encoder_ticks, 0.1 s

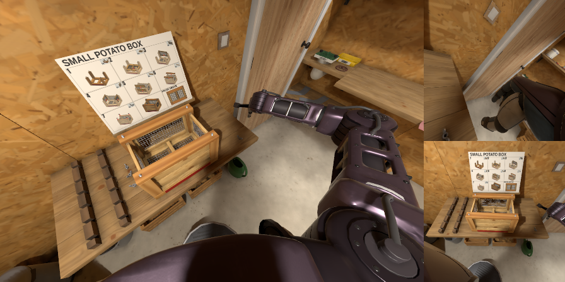R joints 73 56 -89 96 32 -66 86, 588 -300 225, 16 -5 -99, 86 -48 16, 20, tips 13 17 105, 13 62 106, 5 37 63, -8 34 56, -18 33 50. Torso joints 870. Base. Head -11 54. Camera 123 -19 701, 57 -11 -81, -20 -98 0
2884,2680,1030,3139,2409,1297,3030,20,13,17,105,13,62,106,5,37,63,-8,34,56,-18,33,50,870,0,0,2048,1918,2667

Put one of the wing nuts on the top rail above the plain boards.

2853,2598,1002,2999,2457,1282,3071,20,13,16,105,13,62,106,5,37,63,-8,34,56,-17,33,50,870,0,0,2048,1918,2667
